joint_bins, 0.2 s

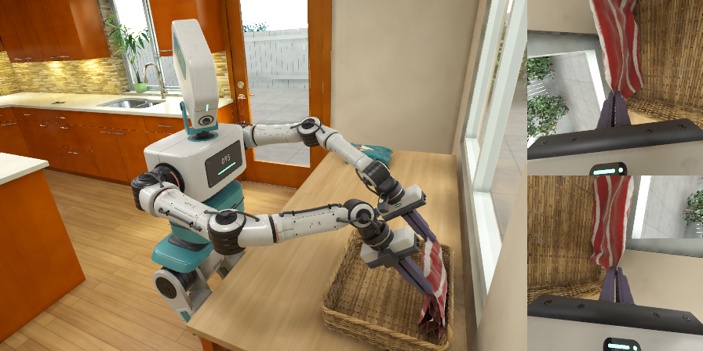R joints 86 15 -83 53 65 -56 -50, 769 -107 948, 63 13 -76, 77 -1 64, 5. L joints 101 4 -121 46 -96 52 -37, 769 112 946, 63 10 -77, -77 0 -63, 3. Torso joints 330. Base. Camera 736 -801 1558, -45 79 -42, 89 46 -8

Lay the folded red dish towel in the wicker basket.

127 135 128 144 128 119 136 6 133 135 128 146 127 133 136 3 128 128 128 128
